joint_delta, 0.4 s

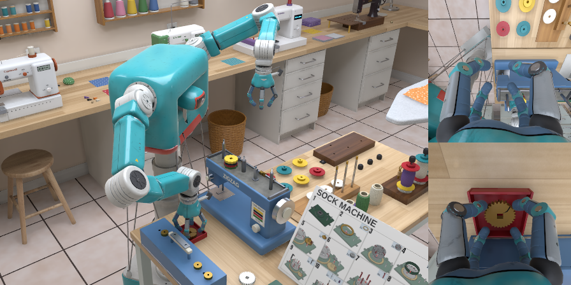R joints 31 70 -79 134 -137 71 -24, 222 -301 29, 0 -1 -100, 21 -98 1, 56, tips 0 -34 123, 34 0 123, 0 35 123, -34 0 123. L joints 110 50 -87 114 -67 79 94, 367 107 362, 1 0 -100, 98 19 1, 41, tips 0 27 123, 28 0 124, 0 -27 123, -28 0 123. Torso joints 504. Base. Camera 702 -1425 1058, -29 83 -49, 95 33 0

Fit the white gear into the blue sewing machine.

R577543533430640463352506t500497500i502500500m500502500r496500500 L500500500500500500500501t500501500i500500500m500500500r500500500 B500500500
